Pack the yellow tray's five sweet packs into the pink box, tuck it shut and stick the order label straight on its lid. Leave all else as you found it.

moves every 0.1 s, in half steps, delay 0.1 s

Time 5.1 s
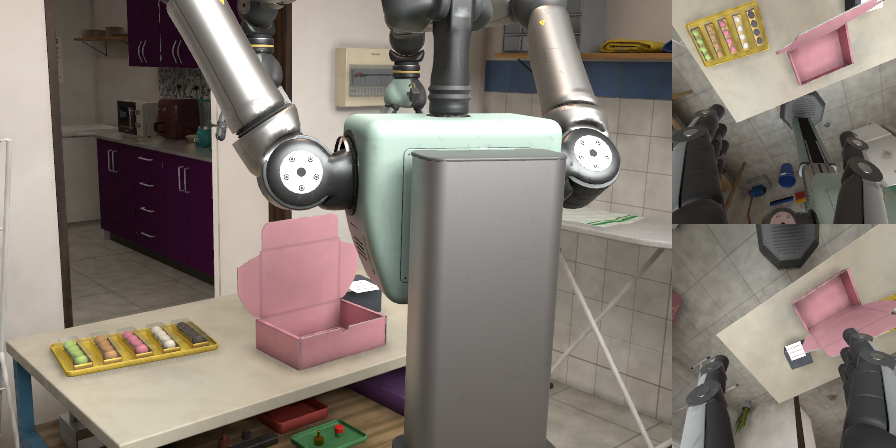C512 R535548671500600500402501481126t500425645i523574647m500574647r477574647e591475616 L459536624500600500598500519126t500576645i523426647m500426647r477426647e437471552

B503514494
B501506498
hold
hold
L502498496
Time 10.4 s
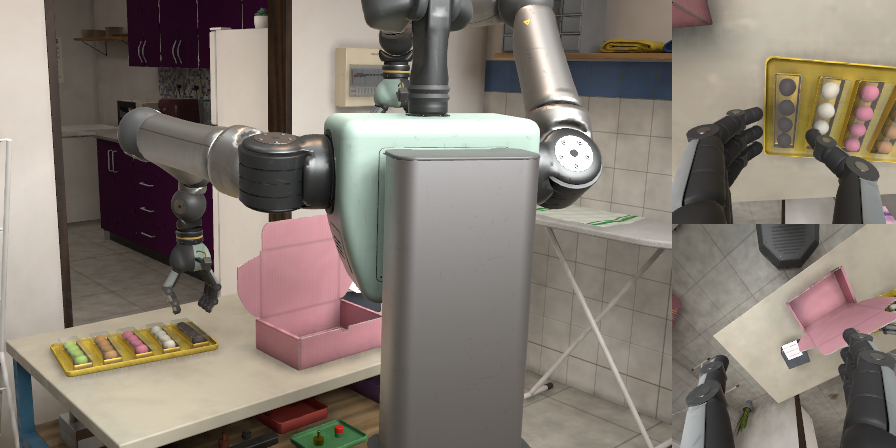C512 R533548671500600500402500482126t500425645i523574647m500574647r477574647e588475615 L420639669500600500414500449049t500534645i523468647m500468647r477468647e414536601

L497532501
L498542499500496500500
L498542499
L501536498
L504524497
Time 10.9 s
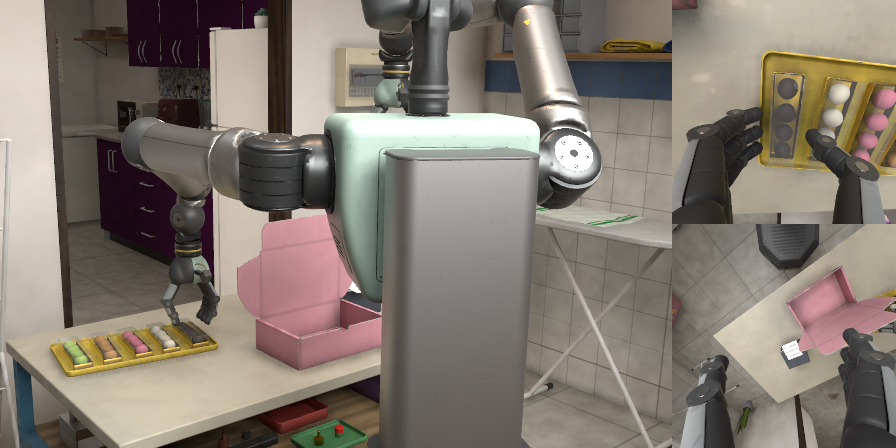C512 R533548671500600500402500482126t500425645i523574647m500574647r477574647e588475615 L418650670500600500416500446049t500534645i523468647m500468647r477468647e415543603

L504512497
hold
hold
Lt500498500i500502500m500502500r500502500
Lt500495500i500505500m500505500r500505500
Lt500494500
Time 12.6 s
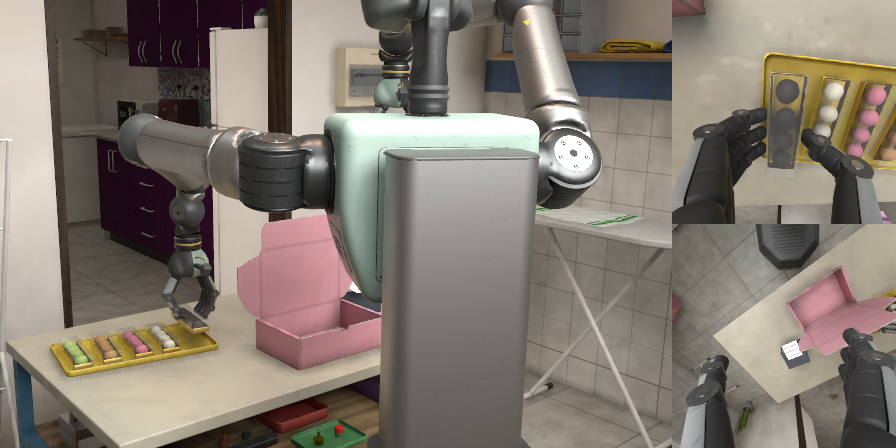C512 R533548671500600500402500482126t500425645i523574647m500574647r477574647e588475615 L419637669500600500416500446037t500528645i523473647m500473647r477473647e413536599

L493444421e453466436
L495472401498498499500
L505488395498496499500
L525498400500496500500
L546498407500496500500
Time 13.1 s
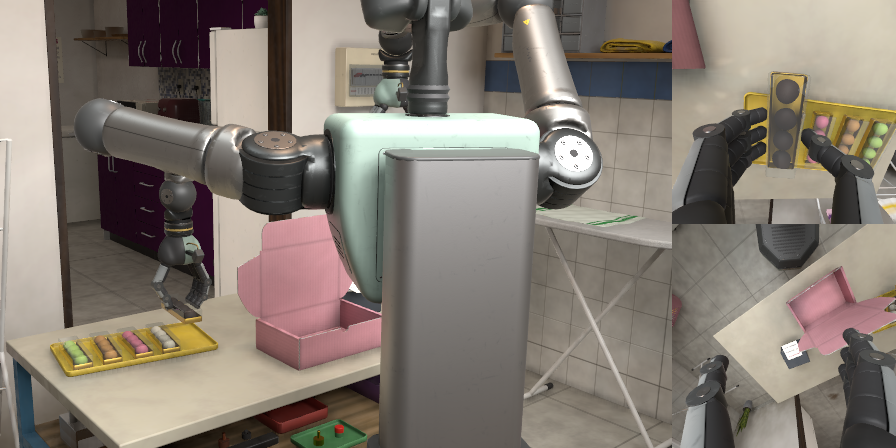C512 R533548671500600500402500482126t500425645i523574647m500574647r477574647e588475615 L420630644500600501417500444037t500528645i523473647m500473647r477473647e399532578

L565496415
L578496424497496501500e492502482
L588498434e501496503
L592498443498496499500e508496518
L598498458e519492540
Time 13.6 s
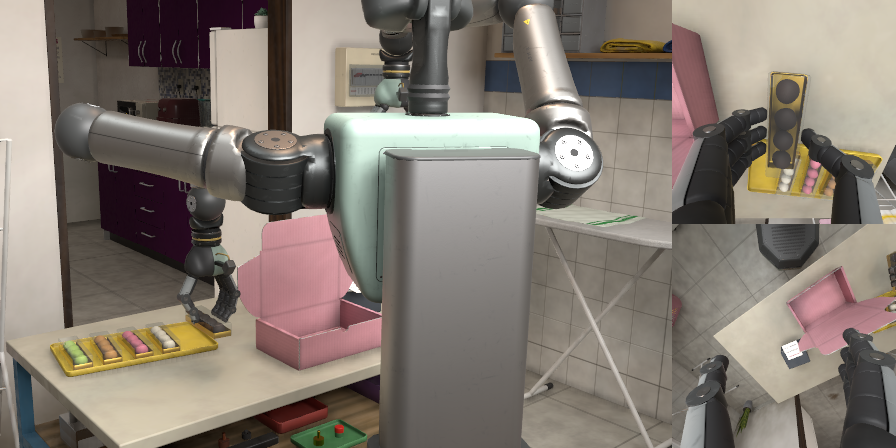C512 R533548671500600500402500482126t500425645i523574647m500574647r477574647e588475615 L441630625500600500419500441037t500528645i523473647m500473647r477473647e397533573

L603498474500496500500e530488562
L602498501500496500500e545486581
L600498525500496500500
L595498547498496499500
L586498560499496497500
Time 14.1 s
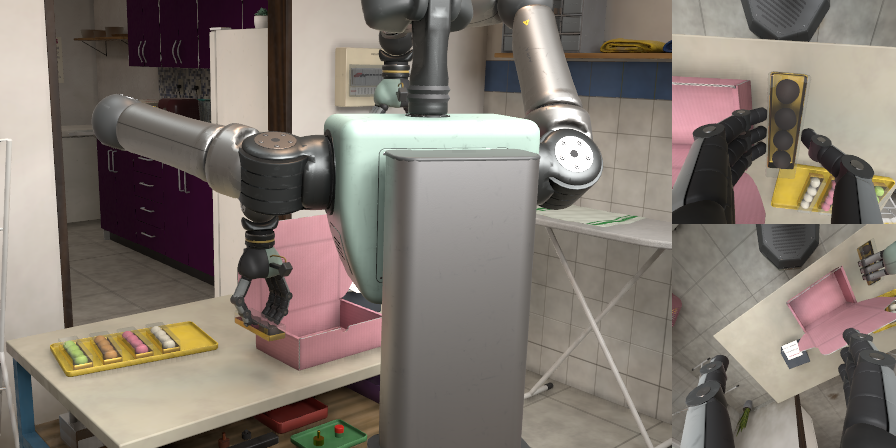C512 R533548671500600500402500482126t500425645i523574647m500574647r477574647e587476615 L468630628499600500421499438037t500528645i523473647m500473647r477473647e410530595

L578498570501496498500
L571498575e576496569
L565498574500498500500e574498561
L560498569502496501500e566502550
L544498549e548504533
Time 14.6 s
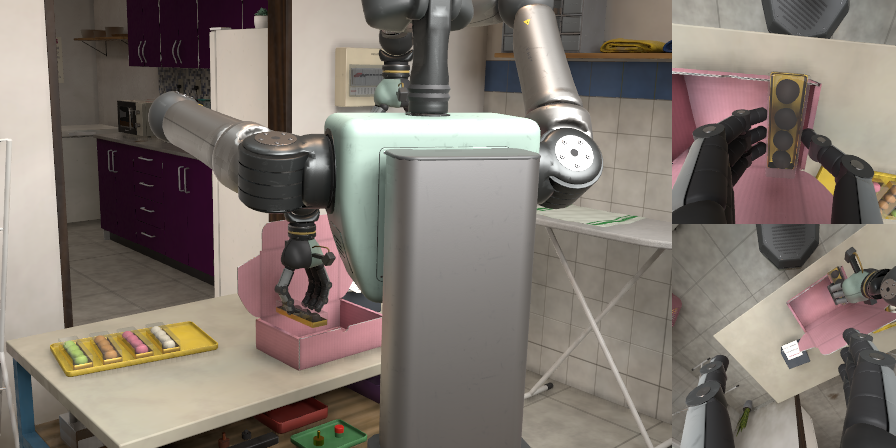C512 R533548671500600500402500482126t500425645i523574647m500574647r477574647e588475615 L488630650500600500424500435037t500528645i523473647m500473647r477473647e429530613

L528498529e532502520
L512498511e518498510
L502498501501500498500e504500502
hold
hold
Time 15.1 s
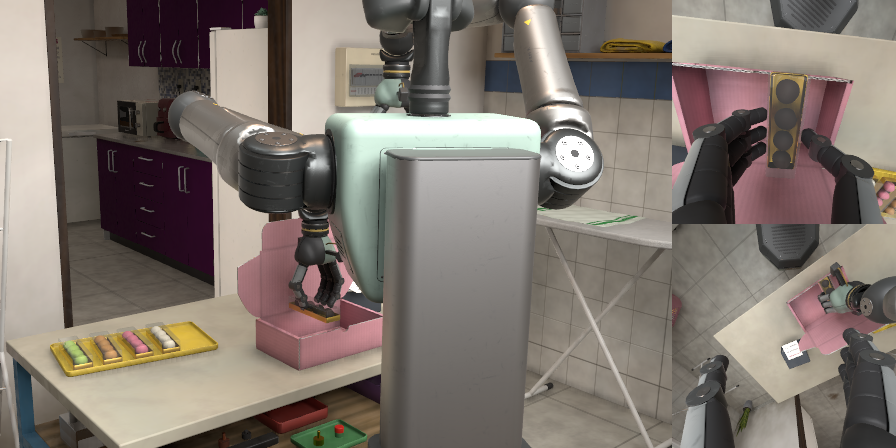C512 R533548671500600500402500482126t500425645i523574647m500574647r477574647e588475615 L490630652500600500424500435037t500528645i523473647m500473647r477473647e433529616

hold
hold
L495516502
L487538507500502500500
L488560505
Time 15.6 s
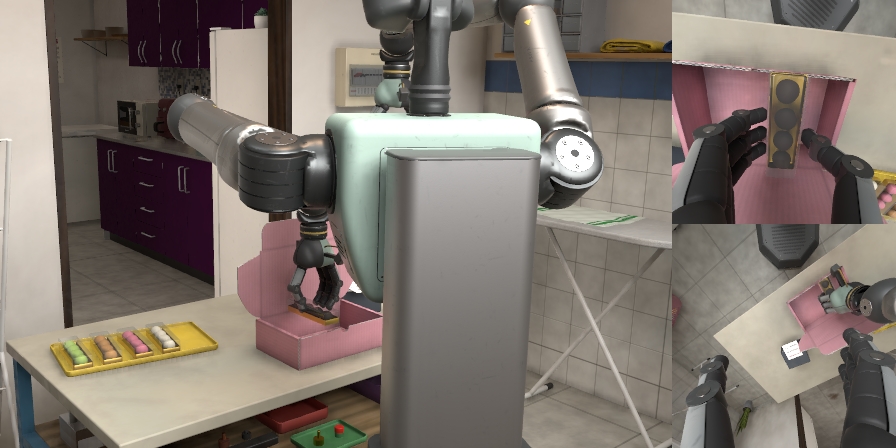C512 R533548671500600500402500482126t500425645i523574647m500574647r477574647e588475615 L489634653500600500423500436037t500528645i523473647m500473647r477473647e433532616

L495576502
L501566498502502501500
L502548496
L501532498
L500524496
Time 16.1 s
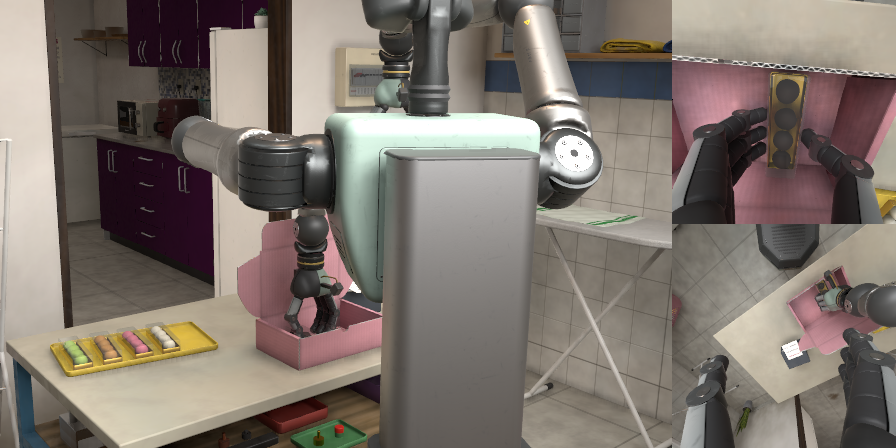C512 R533548671500600500402500482126t500425645i523574647m500574647r477574647e588475615 L488651654500600500423500436037t500528645i523473647m500473647r477473647e435542618

L502510496
L501502498
Le505494503
hold
hold
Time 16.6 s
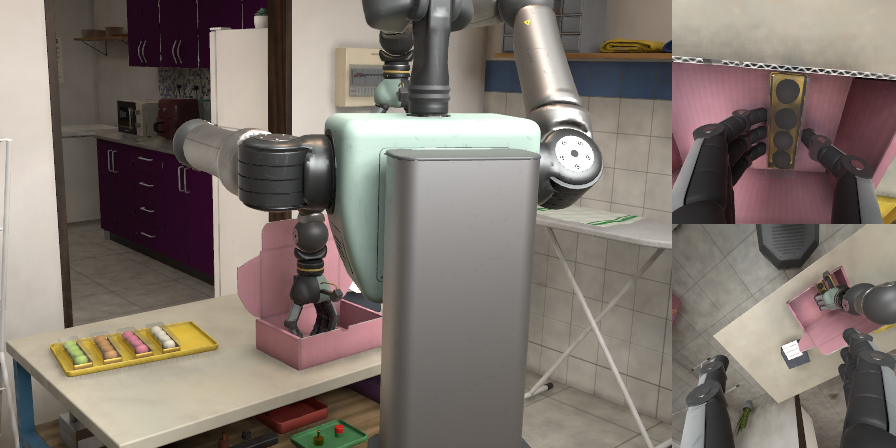C512 R533548671500600500402500482126t500425645i523574647m500574647r477574647e588475615 L488652654500600500423500437037t500528645i523474646m500473646r477473646e435542618

Lt500495499i500503500m500503500r500503500
Lt500498500i500501500m500501500r500501500
Lt500501500i500499500m500499500r500499500
hold
Lt500501500i500499500m500499500r500499500
Lt500501500i500499500m500499500r500499500
Lt500503500i500497500m500497500r500497500
Lt500505500i500496500m500496500r500496500
Lt500504500
Lt500502500
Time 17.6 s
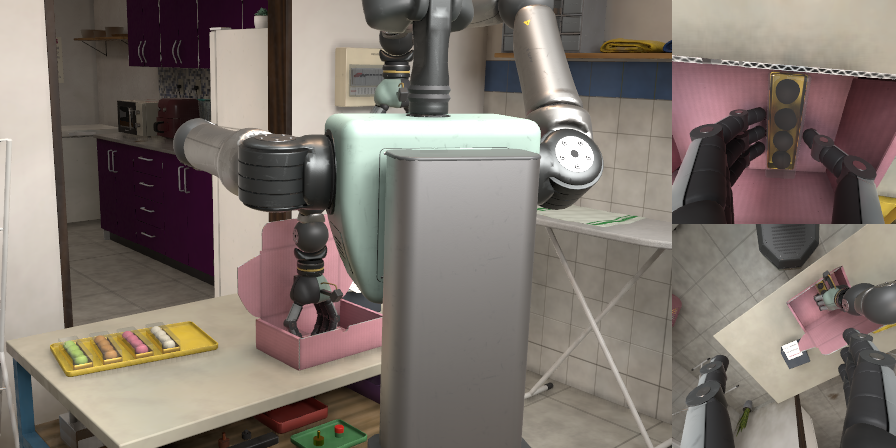C512 R533548671500600500402500482126t500425645i523574647m500574647r477574647e588475615 L488652654500600500423500437046t500533645i523469647m500469647r477469647e435542618

L501494498
L503478499i500499500m500499500r500499500
L504456500
L510430499
L510414490
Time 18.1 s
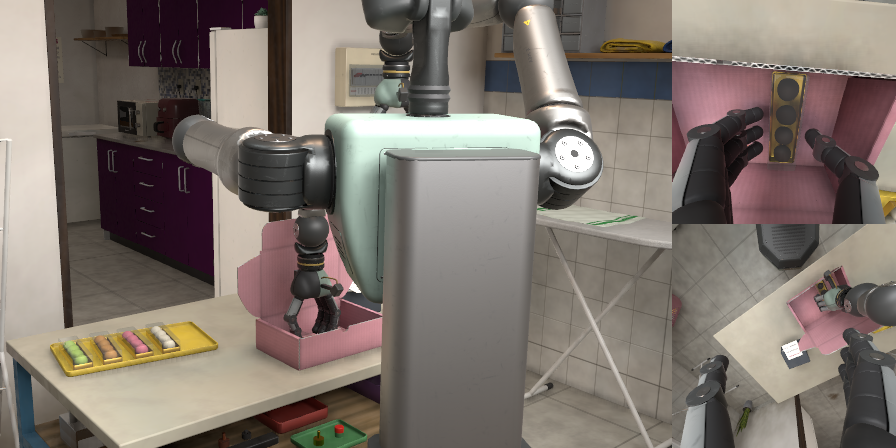C512 R533548671500600500402500482126t500425645i523574647m500574647r477574647e588475615 L489646654500600500423500437048t500534645i523468647m500468647r477468647e434538617

L488422468
L456446447497502501500e448466462
L432474436e435478451
L423490433500504500500e428488440
L421498432500504500500
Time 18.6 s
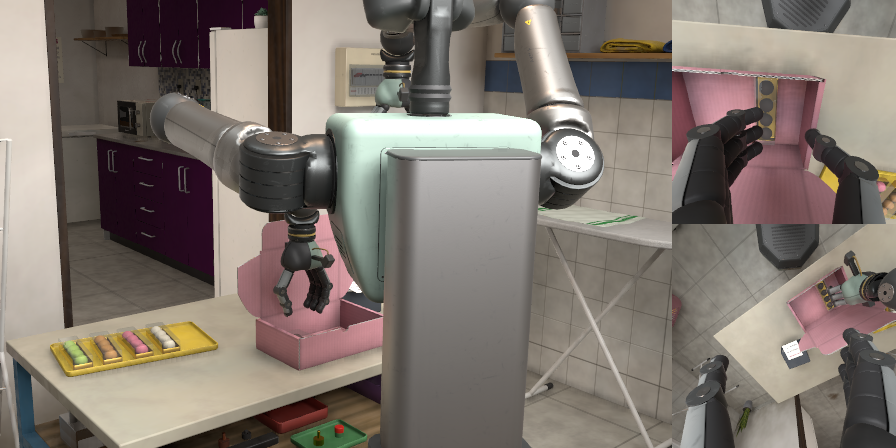C512 R533548671500600500402500482126t500425645i523574647m500574647r477574647e588476615 L477631640500600500421500438049t500534645i523468647m500468647r477468647e420529605

L421498432
L421498436500504500500
L414498440
L409498455497504501500e444508415
L405498473497504501500e456506421
